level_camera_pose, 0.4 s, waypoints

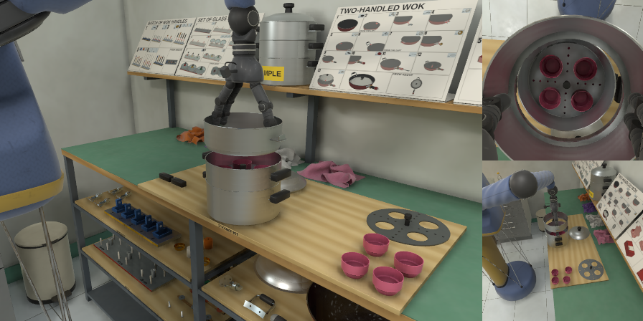R 11 210 960, 2 100 -2, -73 3 68, 152, tips 0 -84 178, 15 98 173, -15 98 174. Camera 473, 0 31 95, 100 0 0
R503553490502600498427503568152t500500500i500500500m500500500

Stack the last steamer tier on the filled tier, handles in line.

R503561490504600496428505569152t500464480i500525483m500526482
